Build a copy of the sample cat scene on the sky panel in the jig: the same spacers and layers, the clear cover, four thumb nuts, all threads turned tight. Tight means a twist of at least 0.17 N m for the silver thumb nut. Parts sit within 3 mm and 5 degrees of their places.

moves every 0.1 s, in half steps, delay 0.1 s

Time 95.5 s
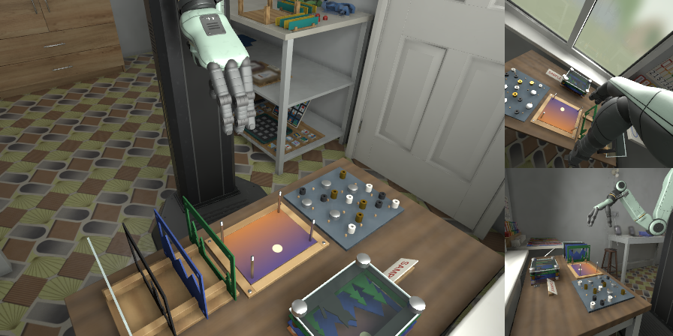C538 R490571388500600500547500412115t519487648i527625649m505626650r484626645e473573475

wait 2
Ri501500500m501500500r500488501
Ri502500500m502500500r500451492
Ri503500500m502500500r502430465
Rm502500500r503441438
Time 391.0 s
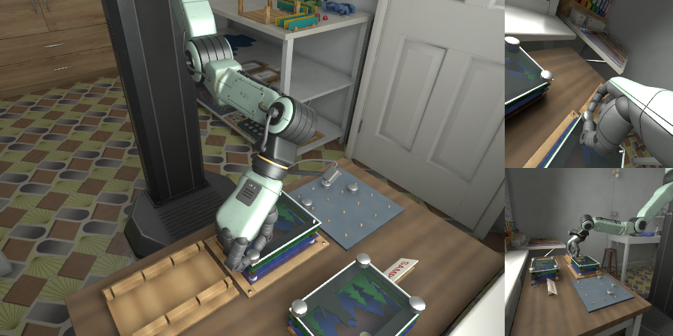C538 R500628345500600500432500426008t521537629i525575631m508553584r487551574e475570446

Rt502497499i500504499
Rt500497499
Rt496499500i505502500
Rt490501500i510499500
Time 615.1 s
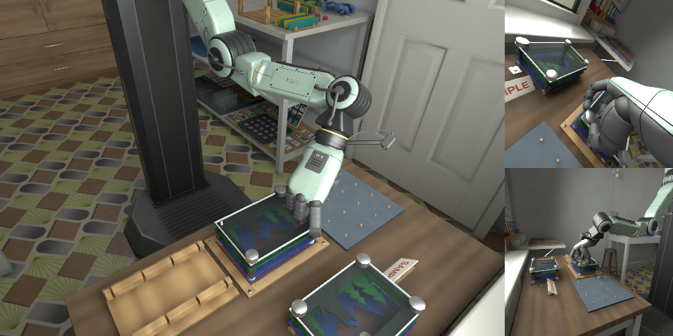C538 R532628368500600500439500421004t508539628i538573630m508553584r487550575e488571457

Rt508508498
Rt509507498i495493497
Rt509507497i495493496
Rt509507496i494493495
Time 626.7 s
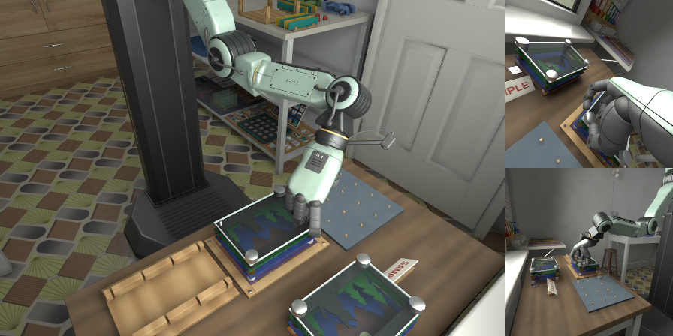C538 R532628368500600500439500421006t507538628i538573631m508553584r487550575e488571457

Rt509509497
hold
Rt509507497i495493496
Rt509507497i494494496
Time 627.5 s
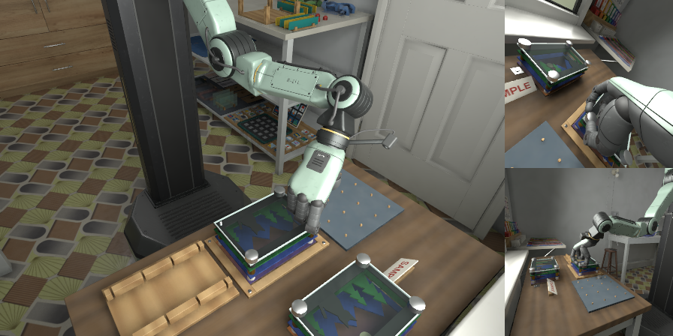C538 R533628368500600500439500421004t516539629i531572631m508553584r487550575e488571457

Rt506509496i497493496
Rt501498500i497503500
Rt501497500i498506501
Rt500495500i499508501
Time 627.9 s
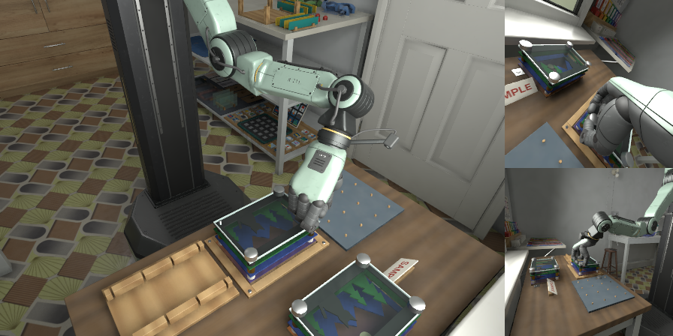C538 R533627367500600500439500421004t523538628i525572629m508553584r487550575e488571456

Rt498497500i502505501
Rt493500500i507501500
Rt487502500i511497500
Rt486504500i511495500
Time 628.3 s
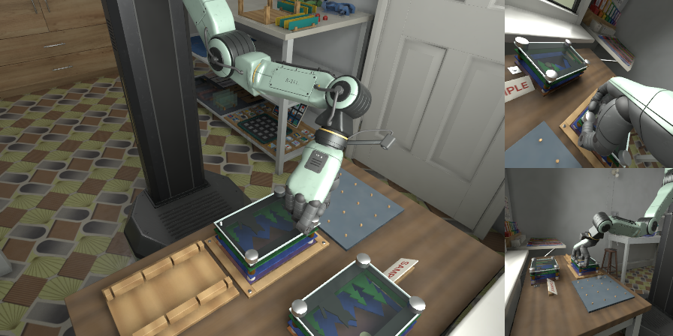C538 R532628368500600500439500421013t520534628i527579631m508553584r487550575e488571457

Rt492505500i507494500
Rt500508499i501492498
Rt506511498i495490497
Rt508512497i493489496
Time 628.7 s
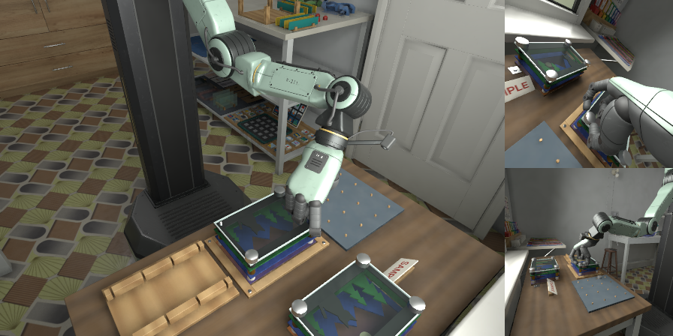C538 R532628368500600500439500421004t508539628i538572630m508553584r487550575e488571457

Rt508508498i495493497
Rt509508497
Ri495494496
Rt510507496i494494496
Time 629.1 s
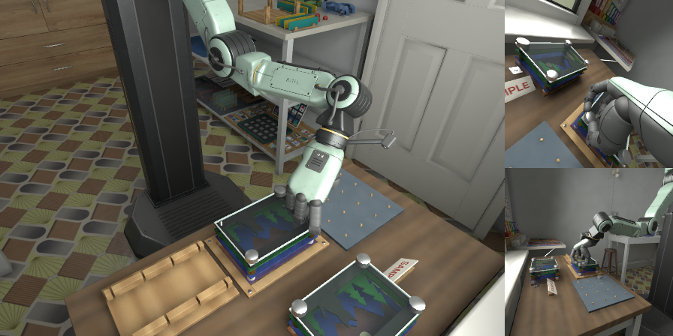C538 R532628368500600500439500421001t511540629i535570631m508553584r487550575e488571457

Rt511507496
Rt512508495i495493495
Rt509509495i495493495
Rt507509496
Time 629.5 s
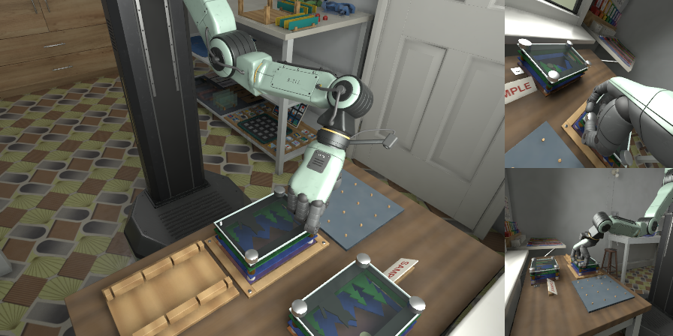C538 R533628367501600500439500421004t520539628i529572631m508553584r487550575e488571457

Rt505509497i497493496
Rt502497500i498504500
Rt501496500i498507500
Ri500508502
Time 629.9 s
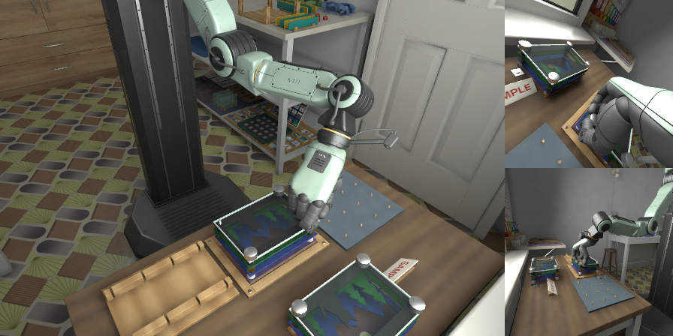C538 R533627367500600500439500421005t524538628i525573629m508553584r487550575e488571456

Rt494498500i505504501
Rt489501500i510499500
Rt486503500i512496500
Rt489505500i509494500
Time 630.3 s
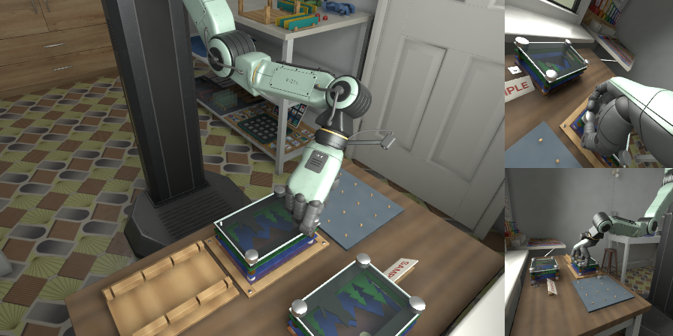C538 R532628368500600500439500421011t515535628i532578631m508553584r487550575e488571457

Rt496506499i503493499
Rt504509498i497491497
Rt508512497i494489496
Rt509509498i495492497
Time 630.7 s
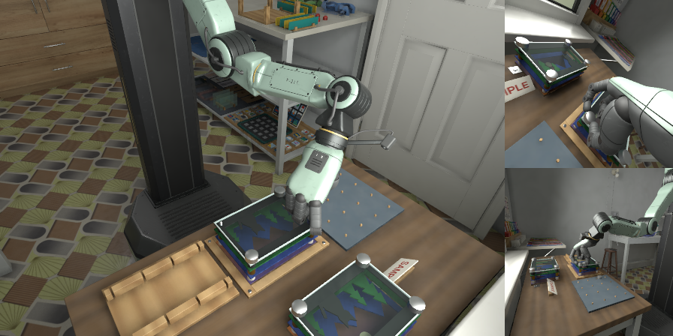C538 R532628368500600500439500421001t509540628i536569629m508553584r487550575e488571457

Ri495494497
Rt509507497i494494496
Rt509507496i494494496
Rt510508496i494494496
